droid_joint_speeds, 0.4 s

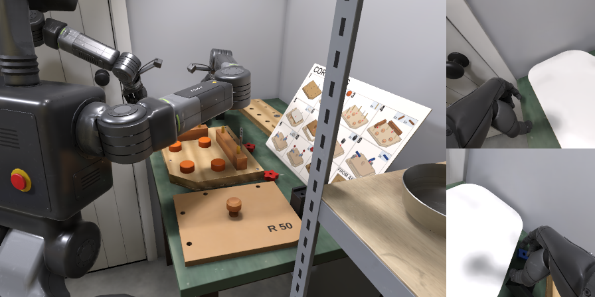R joints 101 27 -92 55 101 -55 -13, 698 -153 55, 0 0 -100, 78 63 0, 32, tips 15 14 124, 15 79 126, 6 43 75, -10 40 67, -20 35 60. L joints 126 12 -119 102 76 -78 138, 539 33 67, 18 -19 -97, -73 -68 0, 32, tips 15 -14 125, 15 -79 125, 6 -44 74, -10 -40 66, -20 -34 60. Torso joints 209. Base. Camera -436 -577 492, 84 27 -47, 30 -95 1

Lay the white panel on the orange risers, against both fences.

[0.00, 0.04, -0.05, 0.20, -0.08, 0.06, 0.19, 0.67, 0.000, 0.000, 0.000, 0.000, 0.000, 0.000, 0.000, 0.000, 0.000, 0.000, 0.000, 0.000, 0.000, 0.000, 0.000, -0.14, 0.03, 0.08, 0.01, -0.12, -0.09, 0.01, 0.66, 0.000, 0.000, 0.000, 0.000, 0.000, 0.000, 0.000, 0.000, 0.000, 0.000, 0.000, 0.000, 0.000, 0.000, 0.000, 0.001, 0.000, 0.000, 0.000]
